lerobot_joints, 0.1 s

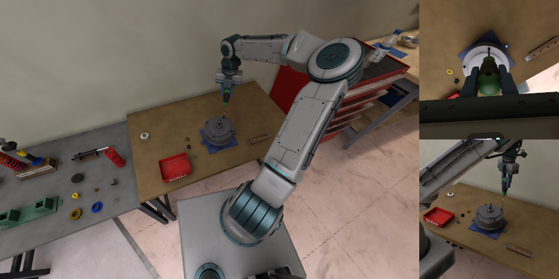R joints 53 50 70 95 -51 70 -130, 589 -82 271, 3 -1 -100, -37 -93 -1, 31. Torso joints 596. Base. Head -12 55. Camera -7 134 796, 55 -12 -82, -22 -98 0
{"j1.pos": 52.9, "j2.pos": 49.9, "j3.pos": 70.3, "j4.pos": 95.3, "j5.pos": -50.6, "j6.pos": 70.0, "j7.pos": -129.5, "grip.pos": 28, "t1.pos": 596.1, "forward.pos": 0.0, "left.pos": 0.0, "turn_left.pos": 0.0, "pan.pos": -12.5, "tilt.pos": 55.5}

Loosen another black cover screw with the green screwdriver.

{"j1.pos": 55.2, "j2.pos": 54.8, "j3.pos": 76.2, "j4.pos": 95.2, "j5.pos": -55.0, "j6.pos": 73.3, "j7.pos": -158.2, "grip.pos": 19, "t1.pos": 595.4, "forward.pos": 0.0, "left.pos": 0.0, "turn_left.pos": 0.0, "pan.pos": -12.4, "tilt.pos": 55.5}
